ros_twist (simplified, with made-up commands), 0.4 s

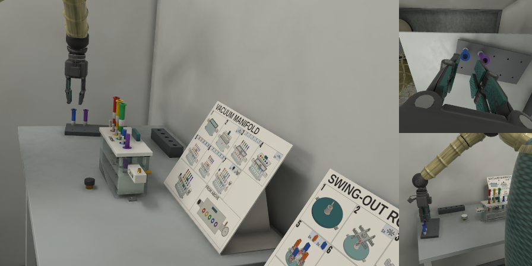R 669 290 129, -1 -1 -100, 92 -40 0, 30. Camera 124 -1520 576, 51 82 -28, 86 -50 10

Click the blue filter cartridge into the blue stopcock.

twist: {linear: {x: 0.001, y: 0.034, z: -0.041}, angular: {x: 0.00, y: 0.01, z: 0.18}}
gripper: {position: 0.031}
